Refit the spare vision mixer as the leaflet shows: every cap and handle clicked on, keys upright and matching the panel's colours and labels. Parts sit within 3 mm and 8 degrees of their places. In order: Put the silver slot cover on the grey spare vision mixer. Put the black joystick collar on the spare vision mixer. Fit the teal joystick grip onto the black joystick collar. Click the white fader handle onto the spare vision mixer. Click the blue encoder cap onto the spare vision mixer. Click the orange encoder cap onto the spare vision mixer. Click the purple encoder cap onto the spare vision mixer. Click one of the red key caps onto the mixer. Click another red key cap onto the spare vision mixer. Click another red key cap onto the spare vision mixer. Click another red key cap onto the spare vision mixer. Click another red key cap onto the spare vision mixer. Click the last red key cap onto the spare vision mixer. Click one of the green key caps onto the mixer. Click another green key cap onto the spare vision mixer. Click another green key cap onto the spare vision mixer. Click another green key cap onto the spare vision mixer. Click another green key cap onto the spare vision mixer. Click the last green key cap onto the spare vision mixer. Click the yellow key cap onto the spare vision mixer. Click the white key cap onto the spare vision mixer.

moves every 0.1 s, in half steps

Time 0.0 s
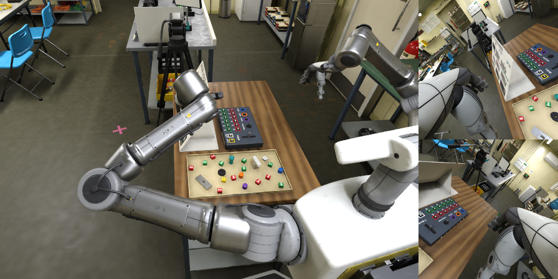C544 R614642471500600500473500596104t509490633i525612635m507613635r489613631e698628431 L491647423500600500527500404104t509510633i525388635m506387635r489387631e444637338

R501498499 L500498497
R501494499 L501494499
R500480497e497484503 L501480499e501484504
R502464496e499466501 L503464497e501466504
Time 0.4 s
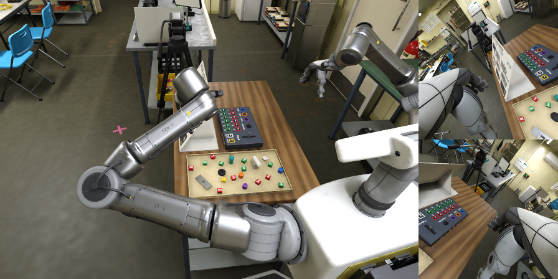C544 R613640471500600500473500596104t509490633i525612635m507613635r489613631e698627431 L491644423500600500527500404104t509510633i525388635m506387635r489387631e444636339

R502450496e499456501 L502450496e501456504
R503446497e496456501 L502446496e501458507
R501456499e494462503 L500454497e501464507
R501460499e497466503 L501460499e501466507
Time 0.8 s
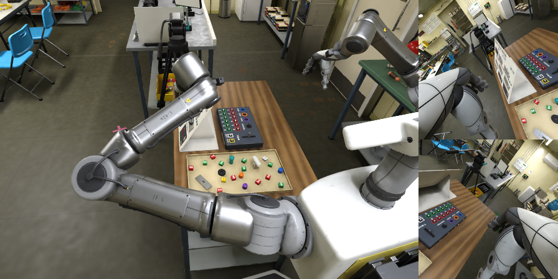C544 R614630471500600500473500596104t509490633i525612635m507613635r489613631e697617431 L491635423500600500527500404104t509510633i525388635m506387635r489387631e445626339

R500460497e497462503 L501460499e501464504
R502460496e499462501 L500460497e501462504
R502470496e501468501 L502470496e500468500
R503484497 L502484496
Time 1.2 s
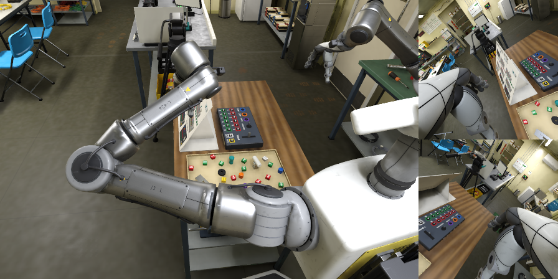C544 R614623471500600500473500596104t509490633i525612635m507613635r489613631e698609431 L491627423500600500527500404104t509510633i525388635m506387635r489387631e444618339

R501496499
hold
hold
hold
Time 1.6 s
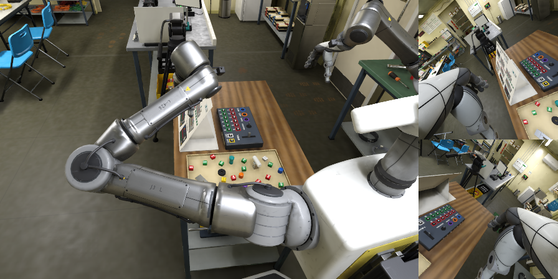C544 R613623471500600500473500596104t509490633i525612635m507613635r489613631e698609431 L491628423500600500527500404104t509510633i525388635m506387635r489387631e444617338

hold
B499503497
B496507492
B493512486
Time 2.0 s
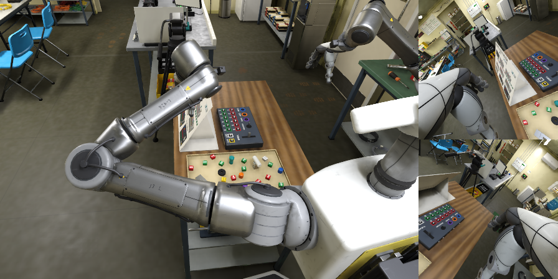C544 R615623470500600500475500597104t509490633i525612635m507613635r489613631e698608429 L492628423500600500525500403104t509510633i525388635m506387635r489387631e444617339

B491517480
B489523474
B486528468
B484533462
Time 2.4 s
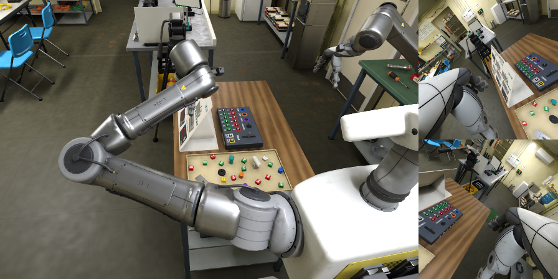C544 R619623460500600500483500599104t509490633i525612635m507613635r489613631e699608414 L493628424500600500517500401104t509510633i525388635m506387635r489387631e438617344

B482538457
B480542453
B478546448
L497498497 B477550443
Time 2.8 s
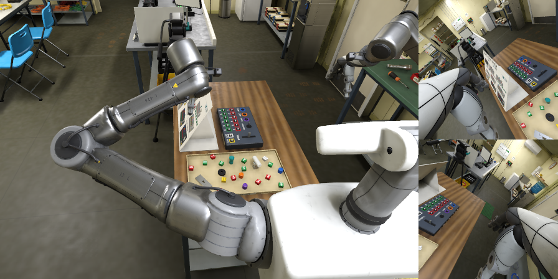C544 R625623443500600500497500600104t509490633i525612635m507613635r489613631e697608387 L495627425500600500503500400104t509510633i525388635m506387635r489387631e430617353

B476554439
B474557436
B473560432
B472563429
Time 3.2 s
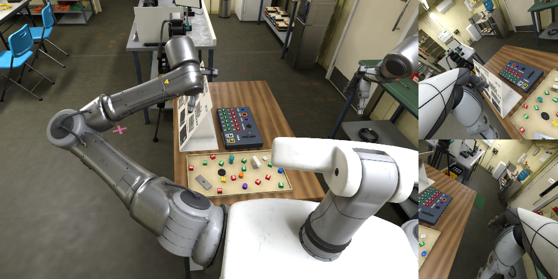C544 R629623419500600500517500599104t509490633i525612635m507613635r489613631e689609351 L498627427500600500483500401104t509510633i525388635m506387635r489387631e420617369

B471565428
B470566426
B470568424
B470569423
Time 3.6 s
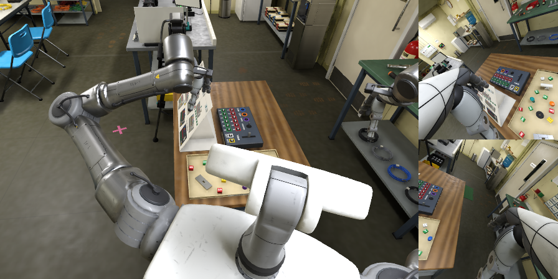C544 R627623391500600500538500592104t509490633i525612635m507613635r489613631e671609313 L501627428500600500462500408104t509510633i525388635m506387635r489387631e413617389

B470569422
B470569422
B469569422
B470567424
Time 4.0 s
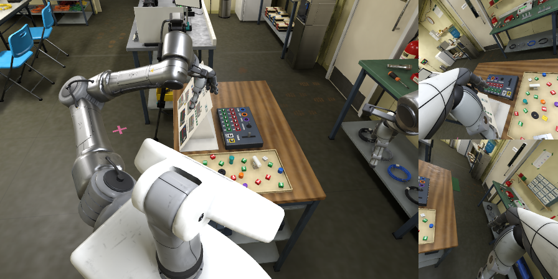C544 R619623364500600500558500581104t509490633i525612635m507613635r489613631e644609277 L505627429500600500442500419104t509510633i525388635m506387635r489387631e410617410

B470566425
B471565428
B472563430
B473560432
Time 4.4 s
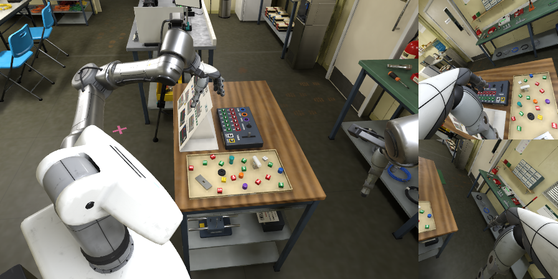C544 R606623341500600500574500567104t509490633i525612635m507613635r489613631e611609250 L508627428500600500426500433104t509510633i525388635m506387635r489387631e412617431

B474557435
B475554439
B477550443
B479546448
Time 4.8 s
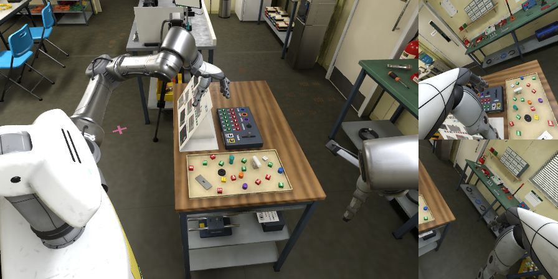C544 R592623324500600500585500553104t509490633i525612635m507613635r489613631e580609233 L511627428500600500415500447104t509510633i525388635m506387635r489387631e417617447

B480542452
B482538457
B484534462
B486528468
